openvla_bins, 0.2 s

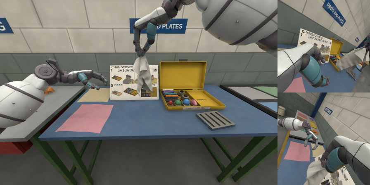R 11 -186 434, -16 81 57, -85 -41 33, 0, tips 20 52 151, 28 64 154, 5 63 154. L -223 -49 552, 86 51 0, -30 51 -81, 56, tips 21 -20 153, 30 -96 154, 6 -96 155. Base. Camera 1300, 0 -88 -48

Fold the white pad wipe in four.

129 119 122 130 133 134 0 128 128 128 128 128 128 128 128 128 130 135 124 123 127 104 119 128 128 128 128 128 128 128 128 128 128 128 128
